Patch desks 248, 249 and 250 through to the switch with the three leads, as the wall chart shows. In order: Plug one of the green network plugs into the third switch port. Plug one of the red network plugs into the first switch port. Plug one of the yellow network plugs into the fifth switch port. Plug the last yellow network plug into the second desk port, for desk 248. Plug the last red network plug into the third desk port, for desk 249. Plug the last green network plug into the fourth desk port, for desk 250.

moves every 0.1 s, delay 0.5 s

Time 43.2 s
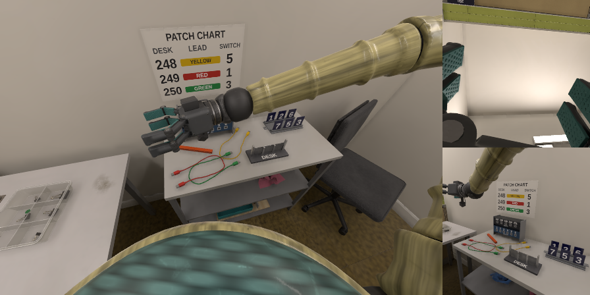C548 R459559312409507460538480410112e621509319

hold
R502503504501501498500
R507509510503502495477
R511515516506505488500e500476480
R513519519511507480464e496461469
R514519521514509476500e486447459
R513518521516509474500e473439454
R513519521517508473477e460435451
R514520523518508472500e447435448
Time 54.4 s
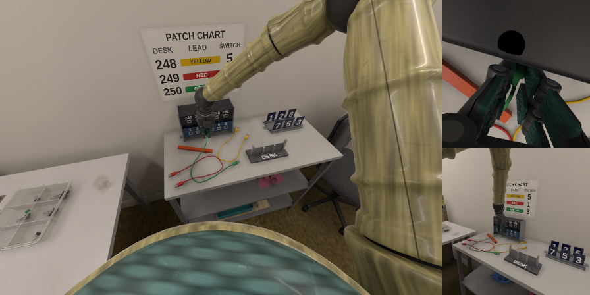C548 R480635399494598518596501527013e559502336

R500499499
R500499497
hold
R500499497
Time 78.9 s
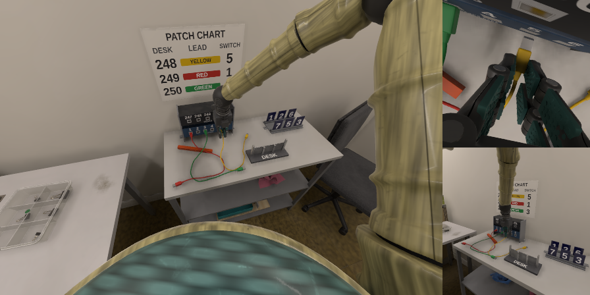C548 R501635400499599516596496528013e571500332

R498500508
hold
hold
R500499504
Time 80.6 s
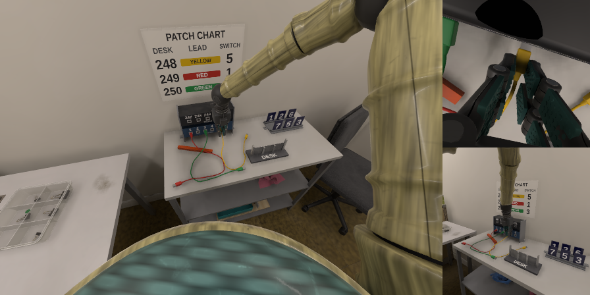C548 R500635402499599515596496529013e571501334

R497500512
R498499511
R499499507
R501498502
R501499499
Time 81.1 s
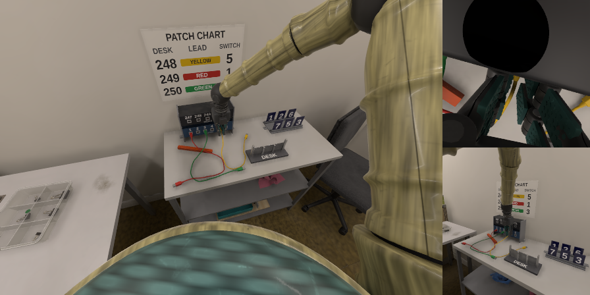C547 R499635404499599515596497528014e570502335

R501499497
hold
R501499498
hold
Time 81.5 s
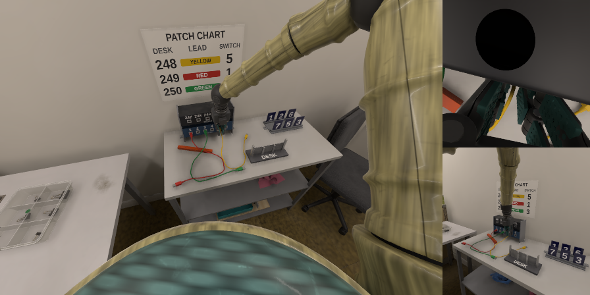C548 R499635405498598518596496528014e569501334

hold
hold
hold
R501499497
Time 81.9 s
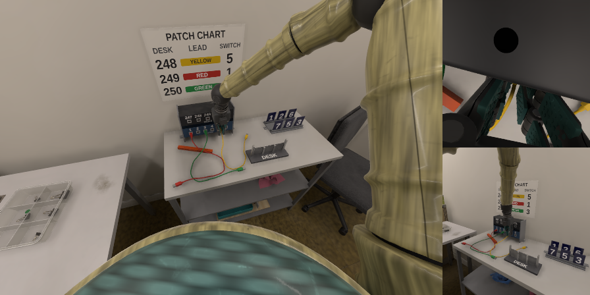C548 R499635404498598518596497528013e570501333

R501498497
hold
hold
R501498497
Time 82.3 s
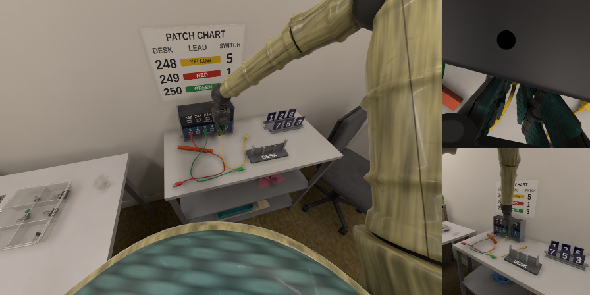C548 R500635404498599517596497529013e570501334

hold
hold
R500499499500500500500
hold
hold
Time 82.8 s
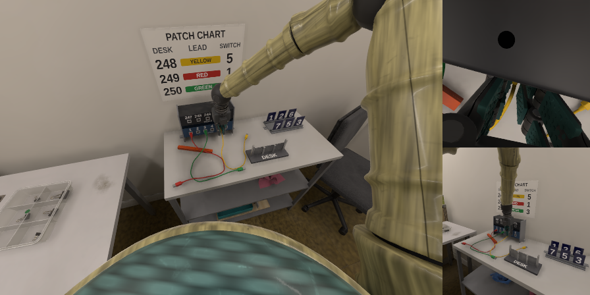C548 R500635404498599517596497529013e570501333

hold
R500500500500500500500
hold
hold
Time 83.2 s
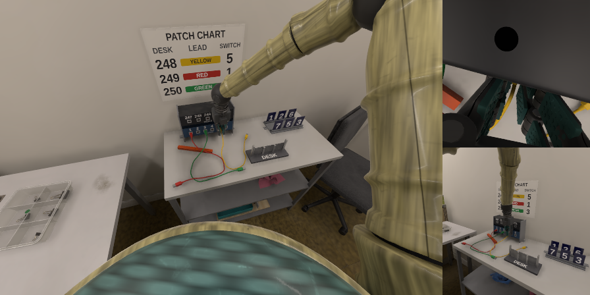C548 R500635404498599517596497529013e570501334

hold
R500500500500500500511
hold
hold
hold
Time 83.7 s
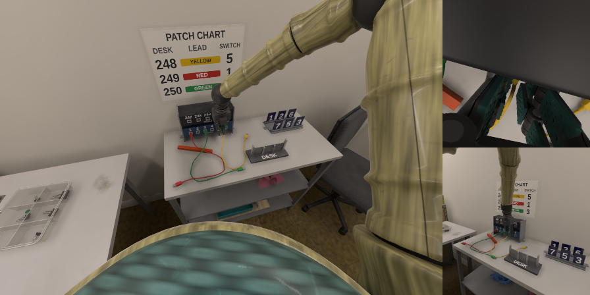C548 R499635404498599517596497529013e570501334

hold
hold
hold
hold
R499499499499500499500
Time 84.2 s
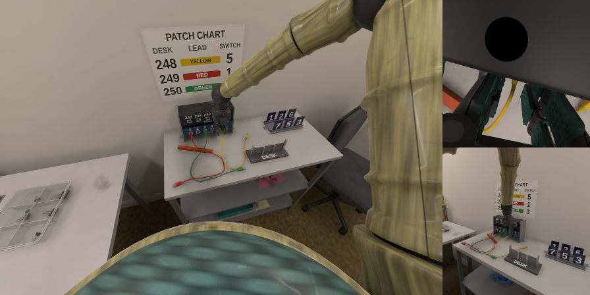C548 R500635404498599517596497529025e570501334

R499499498
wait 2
R500498499
R501491496
R503482492
R508478482500501500500
R514480475500503500505e514479480
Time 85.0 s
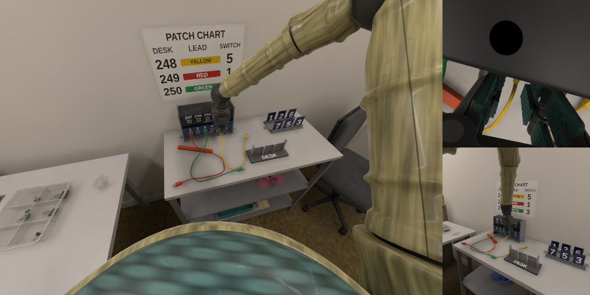C548 R499635404499599516596496529025e570501334

R522488483500508500500
R529497496499514500509
R531503505499517501500
R529505508500517501504
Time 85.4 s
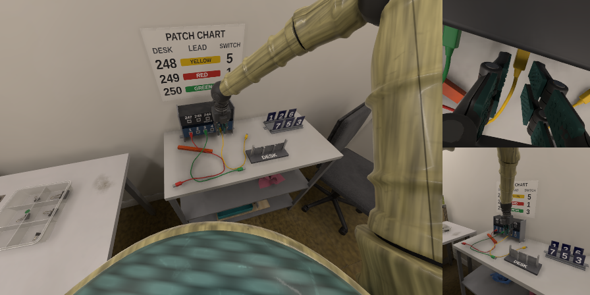C548 R500631402499599516596496529025e571498331

R528506509500517501500e504499499
R527507510500517501500e504501501
R527510511501518500500e501502502
R526513511501517500500e498503503
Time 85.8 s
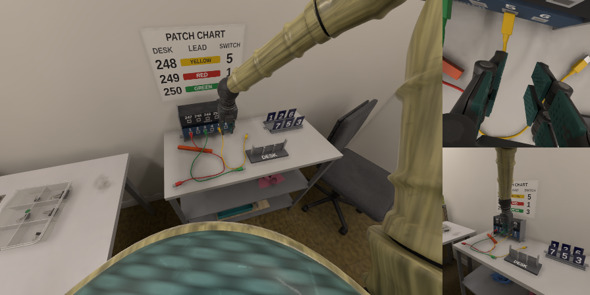C548 R509625395500599517598497517034e576490324

R525518509501513500500e498506506
R523522509501509500500
R518521507500505500500
R511516504
